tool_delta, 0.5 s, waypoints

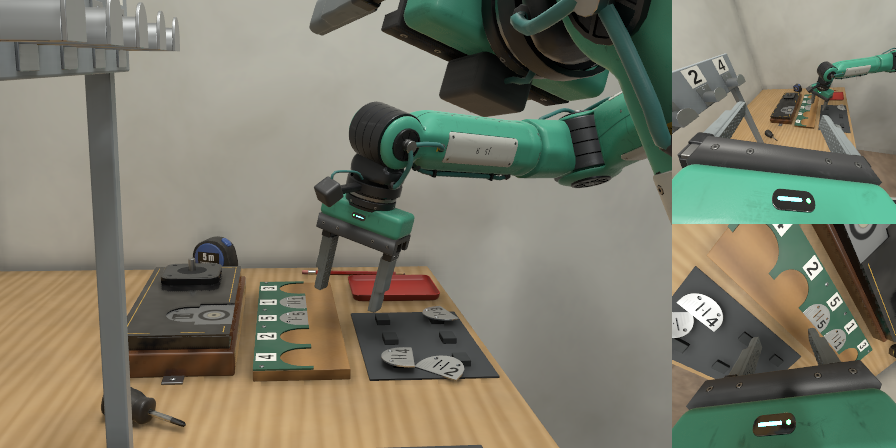R 19 291 959, -21 97 9, -85 -23 47, 70. L 47 -6 494, -40 15 90, 87 36 33, 110. Camera 356, 0 21 98, 100 -1 0

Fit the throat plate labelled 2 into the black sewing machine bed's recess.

R551386477515481563500 L499500500
